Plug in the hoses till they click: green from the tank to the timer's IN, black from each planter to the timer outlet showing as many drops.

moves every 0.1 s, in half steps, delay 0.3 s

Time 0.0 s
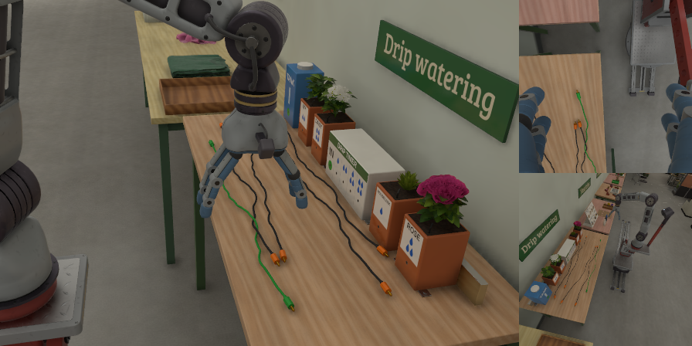C528 R500599423500600499403500477126t518426647i518574647m482574647r482426647e410511437

hold
B503500497
B509500488
B519500476
B530501463
B540502452
B548503442
B556506433
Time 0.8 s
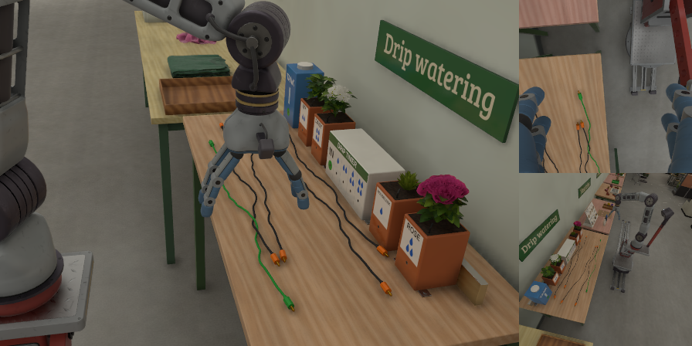C528 R501599424500600500402500482126t518426647i518574647m482574647r482426647e411510440

B562510426
B567513420
B569517417
B569522415
B567526416
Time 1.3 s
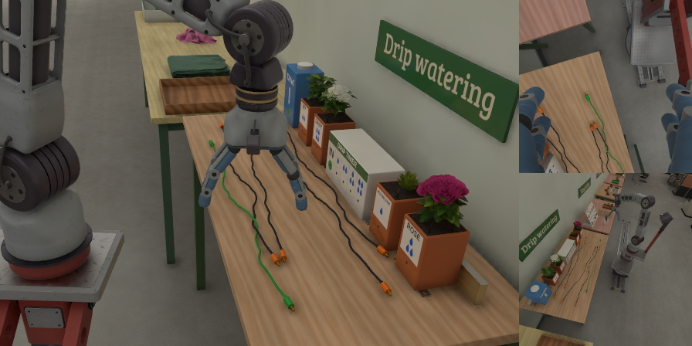C528 R500599427500600500400500504126t518426647i518574647m482574647r482426647e417511461

B564529418
B558531422
B551531428
B544530436
B536527446
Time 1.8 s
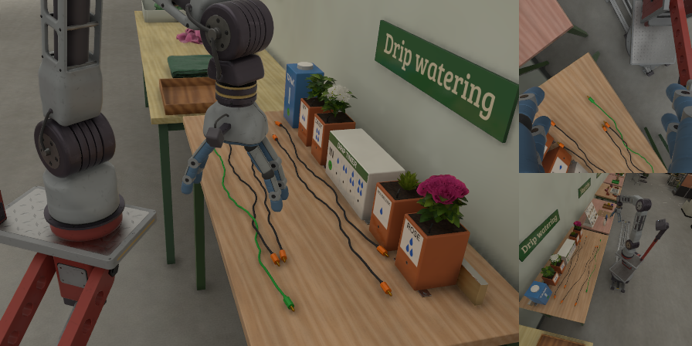C528 R492599431500600500405500532126t518426647i518574647m482574647r482426647e423511488

B527523457
B518517468
B511510481
hold
hold
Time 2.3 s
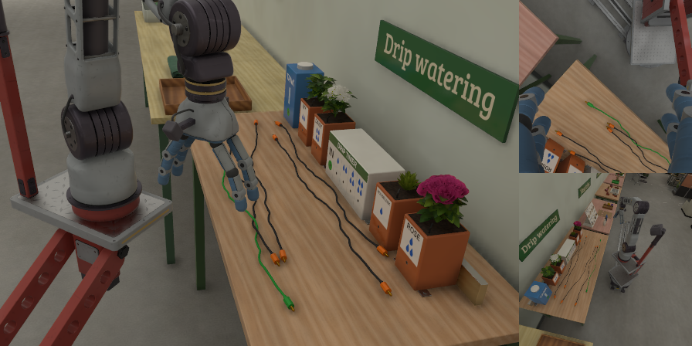C528 R481599433500600499414500550126t518426647i518574647m482574647r482426647e425511504

hold
hold
hold
R500502500
R501508502e502510503
R502522503e507522507
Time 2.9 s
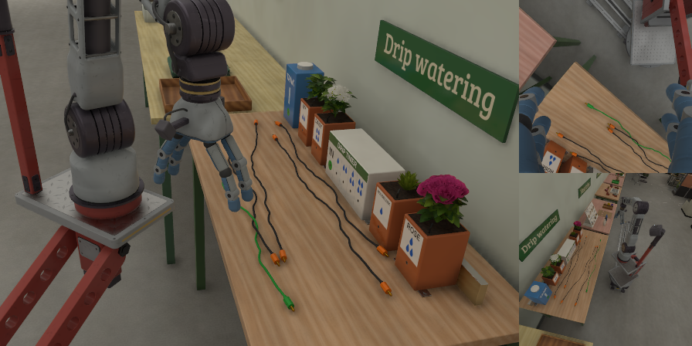C528 R480599433500600499415500552126t518426647i518574647m482574647r482426647e426510506

R503536505e511538512
R501546502e514546512
R501556502e515550511
R500556500e514548510
R500550500e513546508
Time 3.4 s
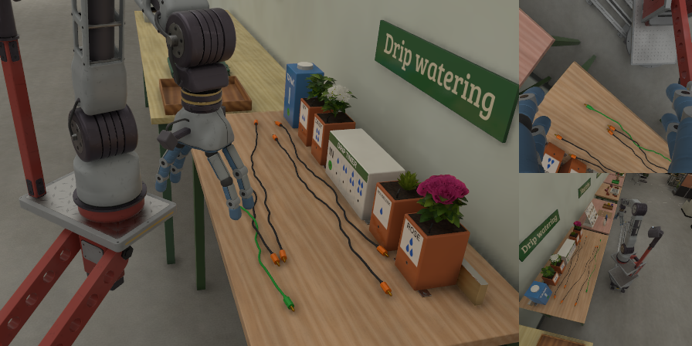C528 R480604434500600499415500552126t518426647i518574647m482574647r482426647e427514507

R499542498e511544509
R499542498e509544509
R500542500e510544507
R500540500e509544509
R499542498e507546507
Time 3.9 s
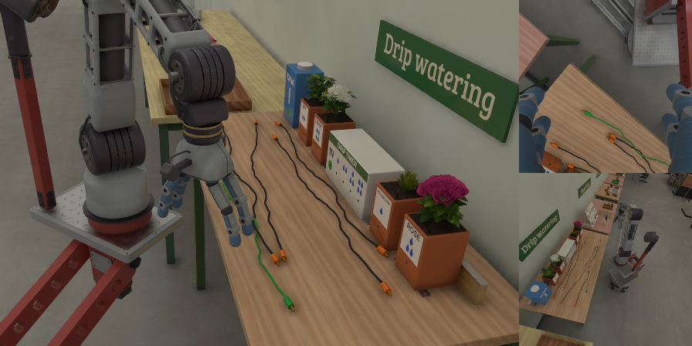C528 R480617434500600500415500552126t518426647i518574647m482574647r482426647e430526510

R499544498e509546506
R499544498e508546504
R499542498e506546505
R499542498e506546505
R499536498e506546505
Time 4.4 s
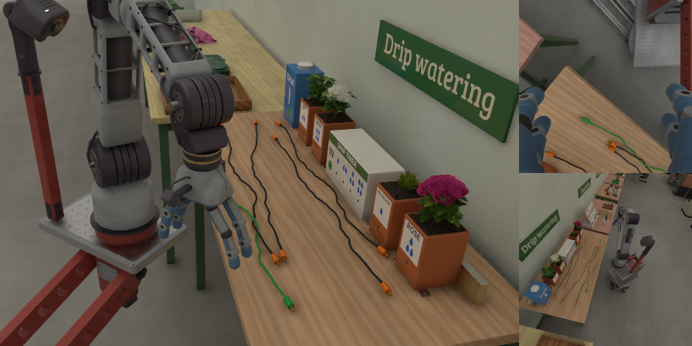C528 R480628434500600499415500552126t518426647i518574647m482574647r482426647e433538511

R499524498e503536505
R499512498
hold
hold
hold
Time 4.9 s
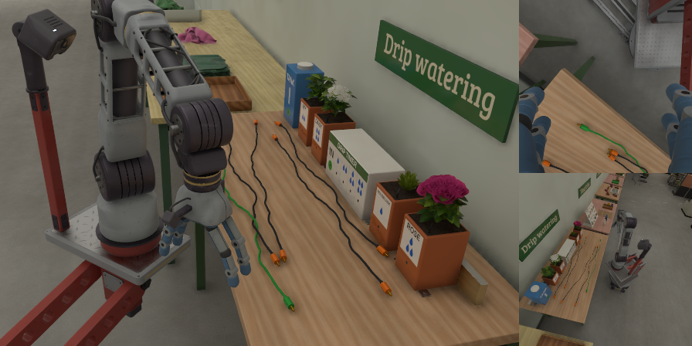C528 R480636434500600499415500552126t518426647i518574647m482574647r482426647e434549513

hold
R500500500500476500500t500502500i500498500m500498500r500502500
R500500500500448500500t500505500i500495500m500495500r500505500
R500500500500420500500t500508500i500492500m500492500r500508500
R500500500500404500500t500510500i500490500m500490500r500510500
R500500500500396500500t500510500i500490500m500490500r500510500
